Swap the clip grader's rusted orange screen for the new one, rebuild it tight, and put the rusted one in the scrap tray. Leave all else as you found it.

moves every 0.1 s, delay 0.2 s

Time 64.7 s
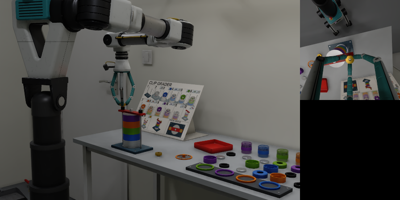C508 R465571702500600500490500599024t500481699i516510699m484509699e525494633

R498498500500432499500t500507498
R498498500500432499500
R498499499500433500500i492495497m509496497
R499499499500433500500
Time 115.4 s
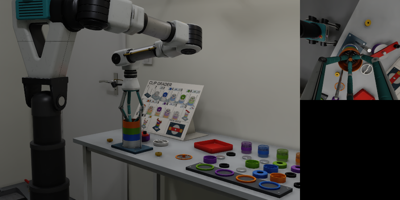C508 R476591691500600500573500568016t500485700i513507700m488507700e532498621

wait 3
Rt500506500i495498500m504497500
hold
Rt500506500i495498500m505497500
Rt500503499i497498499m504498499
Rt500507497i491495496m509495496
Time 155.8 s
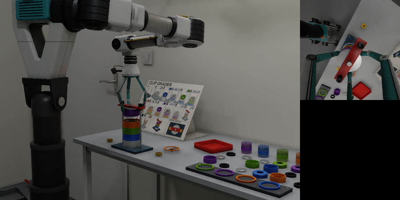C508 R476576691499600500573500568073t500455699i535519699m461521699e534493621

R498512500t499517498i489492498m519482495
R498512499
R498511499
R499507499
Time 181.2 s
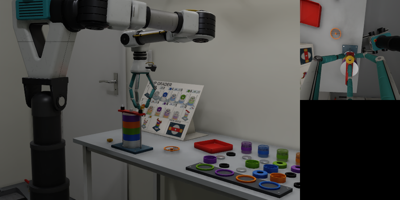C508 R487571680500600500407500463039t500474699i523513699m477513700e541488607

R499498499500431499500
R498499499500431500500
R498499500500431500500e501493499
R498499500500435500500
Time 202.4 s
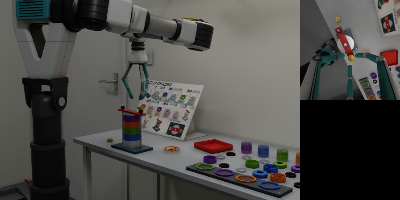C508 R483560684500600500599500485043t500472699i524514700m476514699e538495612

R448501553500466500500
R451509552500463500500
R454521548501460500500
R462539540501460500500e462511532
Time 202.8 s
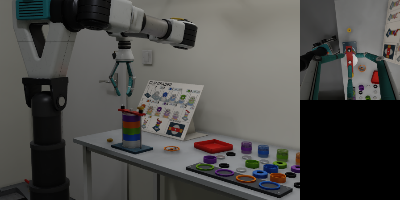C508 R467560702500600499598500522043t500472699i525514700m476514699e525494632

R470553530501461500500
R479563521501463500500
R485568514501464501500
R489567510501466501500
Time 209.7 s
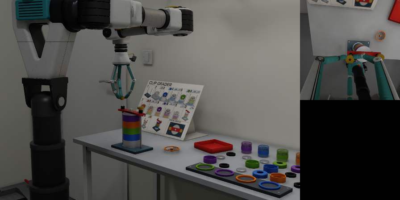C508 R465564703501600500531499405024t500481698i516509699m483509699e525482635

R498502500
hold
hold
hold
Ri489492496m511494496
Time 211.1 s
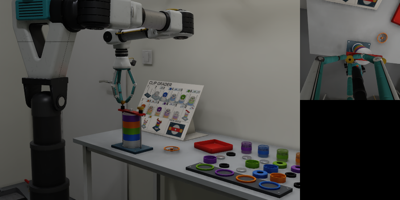C508 R465568702500600500535499406024t500481698i516508699m484509699e525485634

hold
hold
hold
R499501500500500501500
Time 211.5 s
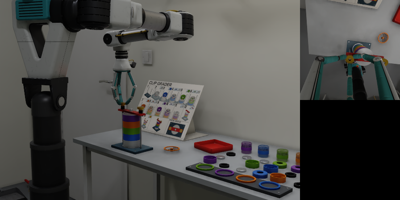C508 R465570702500600500534500406024t500481698i516508699m484509698e525486634

Rm509494497
hold
hold
hold
R498501499500504500500
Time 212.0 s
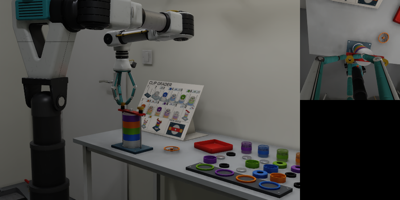C508 R465570702500600500535500406024t500481698i516508698m484509698e526486634

R498501499500522500500
R498501499500544500500
R498501499500561500500e500506499
R498502499500568500500
R498501500499569500500
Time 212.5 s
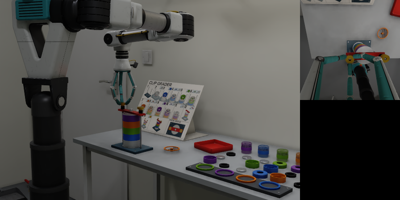C508 R465570702499600500514500401024t500481698i517508698m484509698e526487633

R499501500499569500500m508492497
R499501500500569500500e500508498
R499502499500570499500
R499501499500570499500
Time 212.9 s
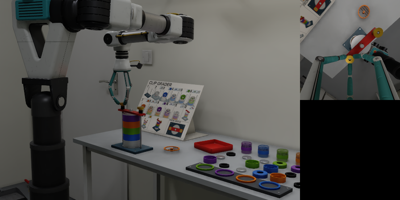C508 R465570702499600500447500415024t500481698i517507698m484509698e525490633

R499502499500570500500
R499501499500570500500e500510497
R499501499500570500500
R499501499500570500500
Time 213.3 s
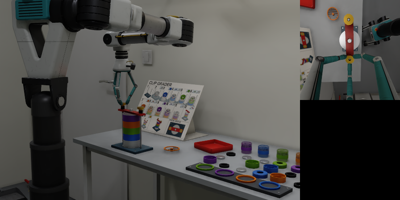C508 R465570702500600500401500490024t500481698i516508698m484508698e525493633

R499502499500570500500e500510497
R499502499500570500500
R499501499500570500500
R499501499500569500500
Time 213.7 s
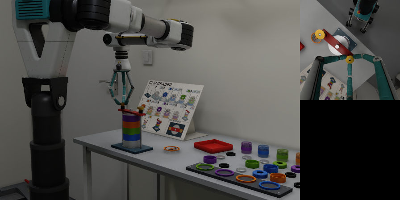C508 R465570702500600500425500566024t500481698i516508698m483508698e525496632

R499501499500569500500e499512497
R499502499500570500500
R499502499500570500500
R499502498500570500500i488494496e498512497
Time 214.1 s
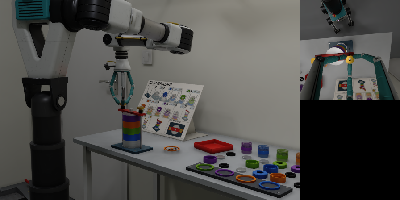C508 R465570702500600500496500600024t500481698i516508698m483508698e524500632

R499501499500570500500
R498501498500570500500
R498502499500570500500
R498502499500569500500e497515496
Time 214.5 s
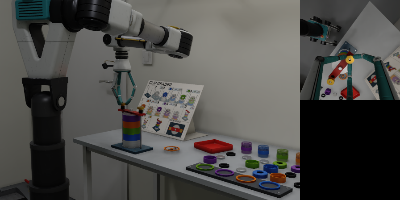C508 R465570702500600500563500578024t500481698i516508698m483508698e523503631

R498501499500566500500
R498501499500547500500
hold
R498501499500509500500
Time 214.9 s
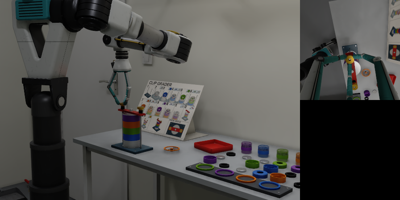C508 R465571702500600500600500499024t500481698i516508698m483508698e522508631

hold
hold
hold
R498502499500499500500t500504499i494496498m504496499
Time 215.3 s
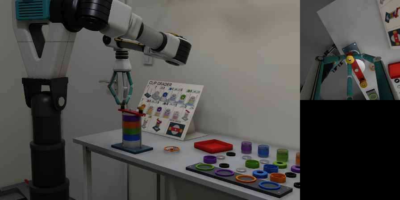C508 R465571702500600500597500477024t500481698i516508698m483508698e521510630

R498502499500494500500t500501500i500500501m500500501
R498501499500476500500t500499500i501500500m499500500
R498501499499456500500t500498500i501501500m499501500
R499500499500441500500t500497500i501500499m498501499e505486501
R499499499500435500500t500497500i502500500m498502500
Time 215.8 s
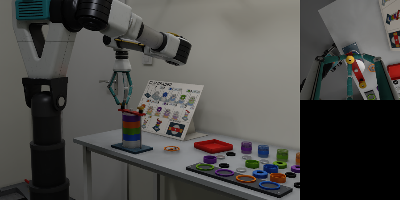C508 R465571702500600500599500485027t500480698i517510699m482509699e521509630

R499498499500432500500
R499498499500431500500m499501500
R499499500500431500500i502501500m499501500
R498499500500431500500t500499500i502502500m498502500e505485501
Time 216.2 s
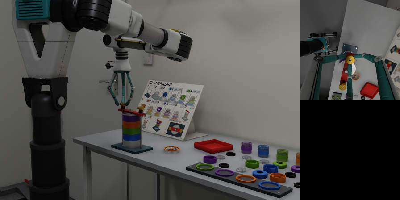C508 R465571702500600500584500555033t500477698i520510699m480510699e523505631

R498498500500431500500t500498501i502502501
R498498500500431500500t500498501
R499498499500431500500t500498501i501501500m499501501
R499499499500432500500
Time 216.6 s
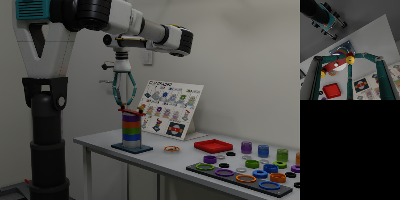C508 R465571702500600500517500598037t500476699i522512699m478512699e524500632

R499499499500431500500
R498499499500431500500e502487502
R498498500500431500500
R499498500500431500500
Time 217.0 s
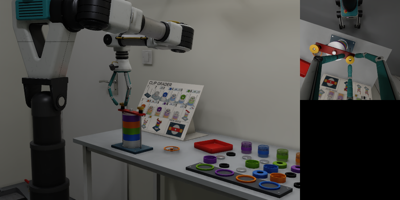C508 R465571702500600500441500580040t500474700i522513699m477513700e525497632

R499499500500431500500
R499499500500431500500
R498499499500431500500
R498499499500431500500e501490501
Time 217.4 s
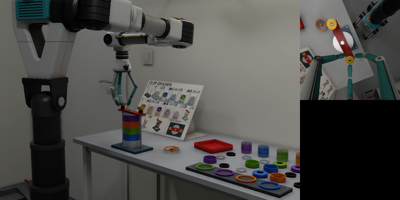C508 R465571702499600500402500522040t500474700i522513699m477513700e525493633

R498499499500431500500
R499498500501431500500
R499498500501432500500
R499499499500432500500
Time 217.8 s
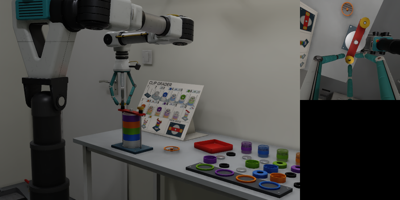C508 R465571702500600499424499435040t500474700i522513699m477513700e525490633

R498499499500431500500e501490501
R498499500500435500500
R498498500500453500500
hold
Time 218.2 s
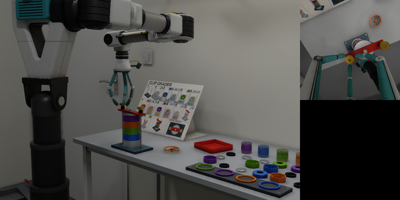C508 R465571702500600500494500400040t500474700i522513699m477513700e525488634

hold
hold
hold
Rt500503500i498499500m503498500
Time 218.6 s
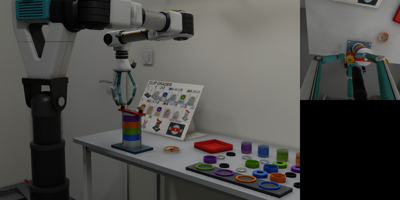C508 R465570702500600499535500406040t500474700i522513699m477513700e525486634

Rt500509500i493496500m508496500
Rt500502500i498499500m503499500
Rt500506498i492496498m508496497
Rt500501500i497499500m503498500
Rt500499500i501501500m499500500
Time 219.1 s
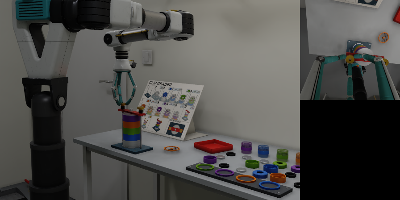C508 R465570702500600500534500406029t500479700i518510699m483510700e525486634

Rt500503499i497498499m504498499
Rt500507498i491495497m509494497
R499499499500503500500t500511497i487492496m513492495
R499499499500522500500
R499499499500544499500
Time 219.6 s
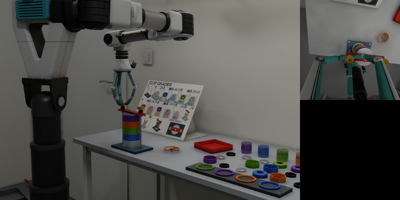C508 R465570702500600499534500406026t500480699i517510699m484509699e525486634

R499499500500561499500i488494496
R499499500500567499500
R499499499500569500500i488495496e501508497
R499499499501569500500
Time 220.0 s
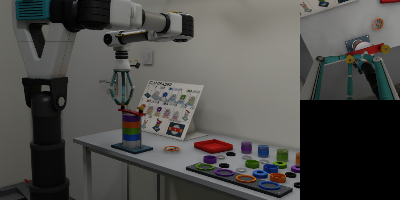C508 R465571702500600500485500401024t500481699i517509699m485509699e525487634

R499499499500569500500
R499499499500569499500e500508498
R499499499500569500500
R499499499500569500500e500505499
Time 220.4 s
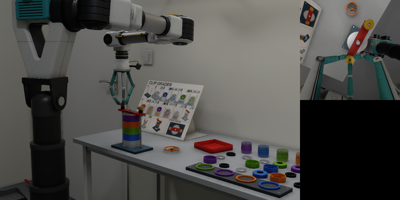C508 R465571702500600500418500443024t500481699i516509699m484509699e525490633

R499499499500569500500
R499499499500569500500
R498499499500569500500
R498499499500569500500
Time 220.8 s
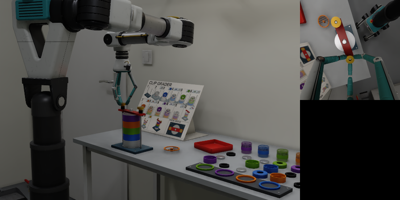C508 R465571702500600500402500521024t500482699i516510699m484510699e525493633

R498499499500569500500
R498499499500569500500e499509498
R498499499500569500500
R498499499500569500500
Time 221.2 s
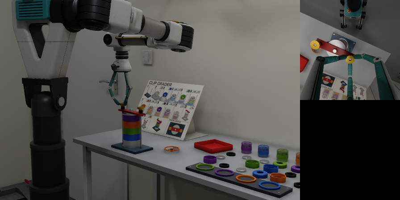C508 R465571702500600500448500586024t500482699i516510699m484510699e525497632

R498499499500569500500
R498499499500569500500e498510498
R498499499500569500500
R498499500500569500500
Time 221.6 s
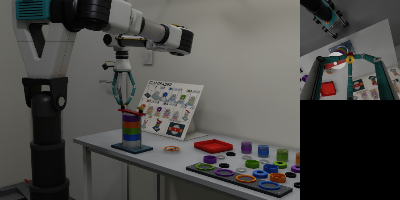C508 R465571702500600500527500596024t500482699i516510699m484510699e524500631

R498499500500569500500t500508498i487494496m512491496
R498499500500569500500e497512498
R498499500500569499500
R499499499500565499500
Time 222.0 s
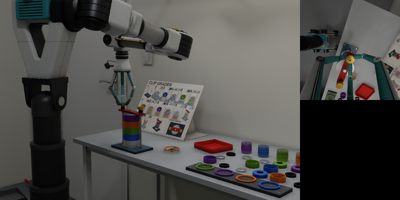C508 R465571702499600500589501546024t500482699i516510699m484510699e523505631

R499499499500546499500
R499499499500525500500
hold
hold
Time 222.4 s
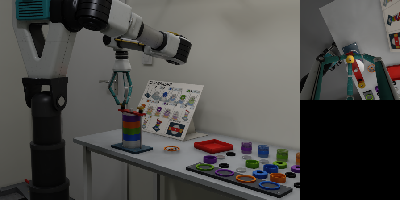C508 R465571702500600500598500480024t500481699i516510699m485509699e521509631

hold
R498499500500498500500t500506498i490495497m508494497
R498499500500494500500t500502499i497498499m503498499
R498499500500476500500t500499500i501500500m499500500
R498499499500457500500t500499500i501501500m499501500
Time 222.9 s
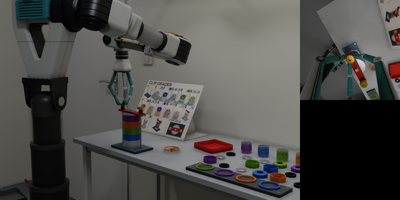C508 R465571702500600500597500476024t500481699i516510699m485509699e521509630

R499499499500441500500t500498500i502500500m499501500e506486500
R499499499500434500500t500498500i502500500m499502500
R499499500500432500500t500496500i504501500m496503500
R499499500500432500500t500496500i504502500
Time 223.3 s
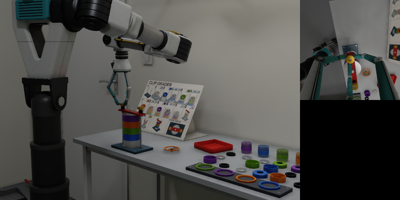C508 R465571702500600500598500518029t500480699i518512699m482510699e522507631

R499499499500431500500m497502500e505487500
R499499500500431500500t500498500m498501500
R499499499500431500500
R498499500500431500500
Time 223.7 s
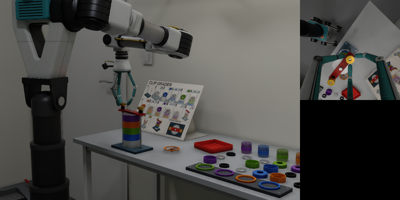C508 R465571702500600500564500577037t500475699i522513699m479513699e523502631

R498499499500431500500e503488501
R498499499500431500500
R499498500500431500500
R499499500500431500500
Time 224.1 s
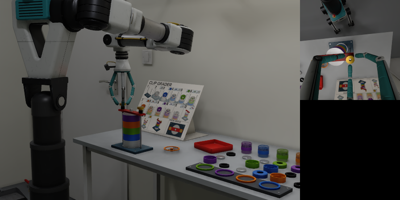C508 R465571702500600500477500597040t500474699i523513699m477514699e524499632

R499499500500431500500e502489501
R498499499500431500500t500500501
R498499499500432500500
R498499499500431500500
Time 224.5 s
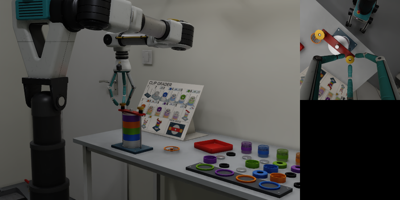C508 R465571702500600500413500550040t500474699i523513699m477514699e525495632

R499499500500431499500
R499499500500431499500e501491501
R498499500500431500500
R498498500500431500500
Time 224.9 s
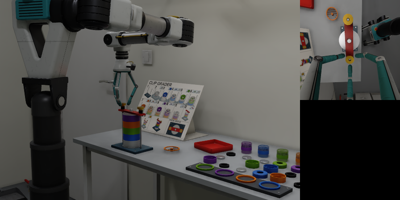C508 R465571702500600500404500471040t500474700i523513699m477514699e525492633

R498499499500431500500
R499499499500431500500e501490501
R499499499500431500500
R499498500500435500500
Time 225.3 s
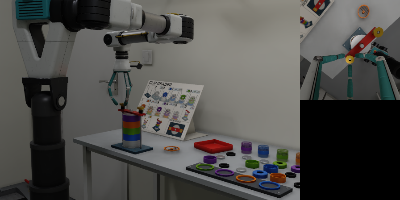C508 R465571702500600500455500411040t500474700i523513699m477514699e525489633

R498499499500454500500
R498499500500476500500
hold
hold
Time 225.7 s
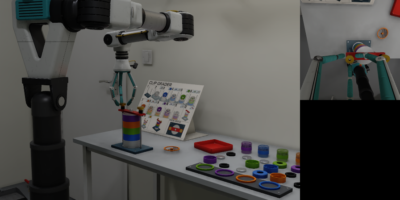C508 R465571702500600500528500404040t500474700i523513699m477514699e525486634

hold
Rt500503500i499499501m502499501
Rt500509500i494496501m507496501
Rt500506500i491495500m509494500
Rt500506500i495497500m505497500
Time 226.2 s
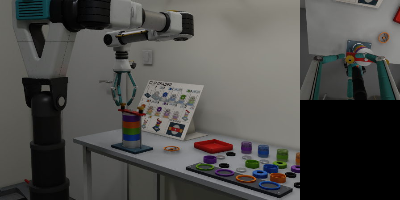C508 R465571702500600500535500406039t500475700i523513699m477513699e525486634

Rt500502499i498499499m502499499
Rt500507498i493496498m507496498
R499499499t500510496i488493495m512493495
Rt500513496i485491494m515491494
R499498499500503500500
R499498499500522500500i486492495m514492495
R499498499500544500500
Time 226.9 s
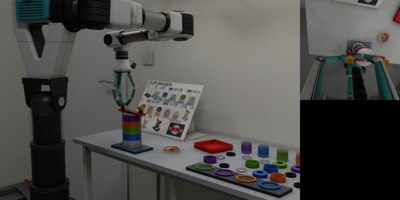C508 R465571702500600500534500406025t500481699i517509699m484509699e525486634

R499498499500561499500e501505498
R499498499500567499500
R499499499500569499500
R499499499500569500500
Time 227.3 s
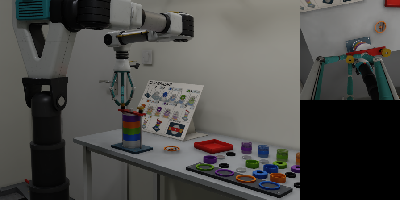C508 R465571702499600500495500400024t500481699i517509699m485509699e526488634

R499498499500569500500e501507497
R499498499500569500500
R499498499500569499500
R498499499500569499500
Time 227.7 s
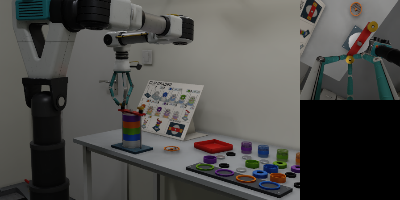C508 R465571702499600500424500435024t500482699i517509699m485510699e525490633

R498499499500569500500e500507498
R498499499500569500500
R498498499500569500500
R498498499500569500500t500511497i486493495m513490495
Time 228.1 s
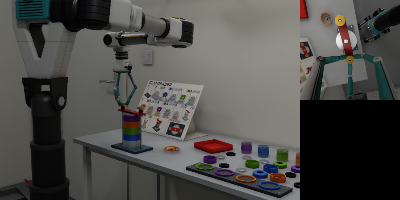C508 R465571702500600500401500511024t500482699i516509699m485510699e525493633

R498498499500569500500
R498498499500569500500e499509498
R498499499500569500500t500509497i488494496m511492495
R498498499500569500500t500508498i490494497m510493496
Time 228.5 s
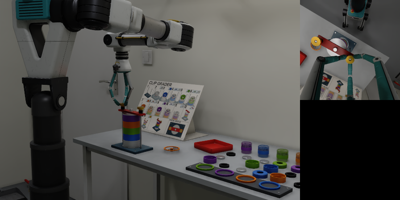C508 R465571702500600500440500580024t500482699i516509699m484509699e525497632

R498498499500569500500i491495497
R498498499500569500500e499509498
R498499499500569499500m509492497
R498498500500569499500
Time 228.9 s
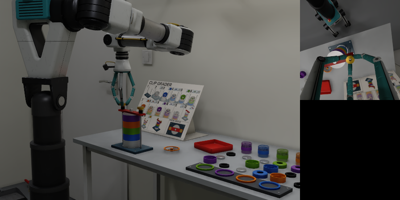C508 R465571702500600500517500599025t500482699i517509699m484510699e524500631

R498499500500569500500
R499499500500569500500
R499499499500569500500e497513497
R499499499500565499500
